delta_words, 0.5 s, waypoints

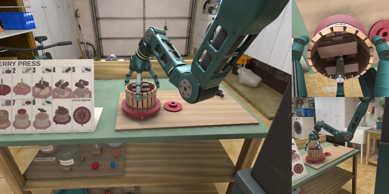R -24 334 704, 0 100 0, 81 0 -59, 148, tips 0 -85 152, 74 43 152, -74 43 152. Base. Camera 458, 0 47 88, 100 0 0

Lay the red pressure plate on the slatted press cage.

R right 17 up 45 away 3 tipaway 11 cw 1 tipleft 6t500505501i497498501m502499501 B500500500
